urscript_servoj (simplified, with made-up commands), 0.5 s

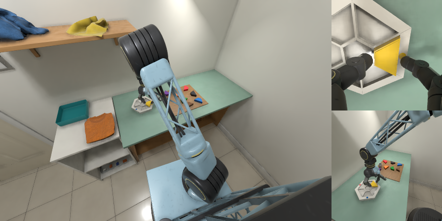R joints -27 38 -22 98 15 49 112, 734 117 52, -2 -3 -100, -39 -92 4, 46, tips 0 -36 176, 30 107 171, 0 34 178, -30 107 171. Torso joints 353. Camera 15 180 742, 63 -20 -75, -30 -95 0
servoj([-0.4628, 0.6547, -0.3852, 1.7045, 0.2649, 0.8624, 1.9476])
rq_move(178)
set_thumb([0.000, -0.036, 0.176])
set_index([0.030, 0.107, 0.171])
set_middle([0.000, 0.034, 0.178])
set_ring([-0.030, 0.107, 0.171])
set_torso([0.353])

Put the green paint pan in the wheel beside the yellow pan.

servoj([-0.4123, 0.5895, -0.4282, 1.7319, 0.2544, 0.9037, 1.9303])
rq_move(165)
set_thumb([0.000, -0.040, 0.176])
set_index([0.030, 0.124, 0.157])
set_middle([0.000, 0.037, 0.178])
set_ring([-0.030, 0.124, 0.157])
